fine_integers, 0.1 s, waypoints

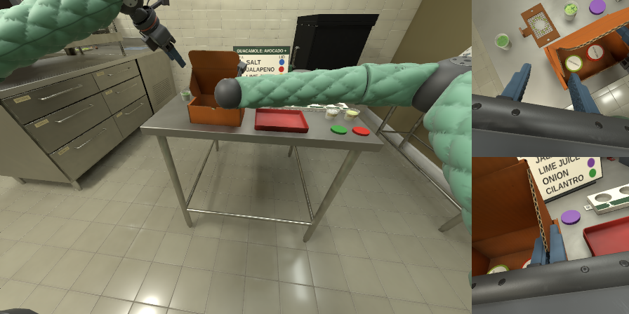R 840 81 114, 95 -6 -30, -8 -100 -3, 2. L 801 307 237, 58 -24 -78, -61 -76 -22, 58. Base. Camera 147 14 345, 77 9 -63, 12 -99 0
84008,8099,11362,25126,-1207,18458,224,80146,30673,23671,27503,-10938,10342,5754,0,0,0

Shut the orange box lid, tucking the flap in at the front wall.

84010,8164,11367,25196,-1259,18480,0,80934,30036,25889,26886,-14161,8030,5753,-2,2,3
